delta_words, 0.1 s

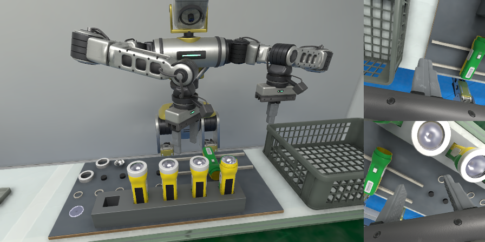R 5 324 510, 1 100 -1, -64 0 -77, 61. L 291 301 618, 0 100 0, -99 0 -11, 0. Base. Camera 520, -1 44 90, 100 2 0

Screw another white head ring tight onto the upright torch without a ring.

R left 56 down 24 away 26 cw 2 L right 0 B500500500
